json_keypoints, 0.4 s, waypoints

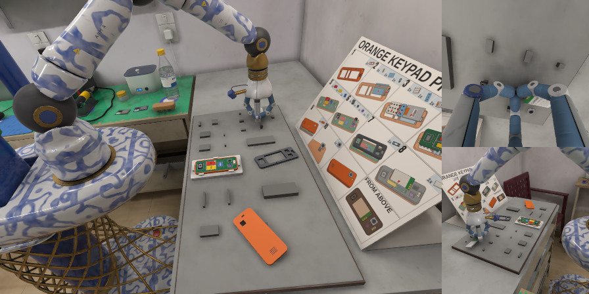R 590 126 23, 0 0 -100, 42 91 0, 4, tips 0 -10 132, 10 5 132, -9 5 132. Base. Camera 373 -513 453, 8 77 -63, 97 -21 -12
{"arm": {"points": [589.5, 125.8, 142.9, 584.9, 114.7, 22.9, 595.0, 136.9, 22.9], "thumb": [0.0, -9.8, 132.5], "index": [9.7, 5.5, 132.5], "middle": [-8.5, 4.6, 132.4]}, "base": [0.0, 0.0, 0.000]}

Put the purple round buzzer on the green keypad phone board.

{"arm": {"points": [588.3, 124.7, 158.8, 584.7, 115.6, 38.7, 593.1, 133.7, 38.8], "thumb": [0.0, -7.6, 131.3], "index": [6.6, 3.5, 130.2], "middle": [-6.2, 3.4, 130.5]}, "base": [0.1, -0.1, 0.000]}
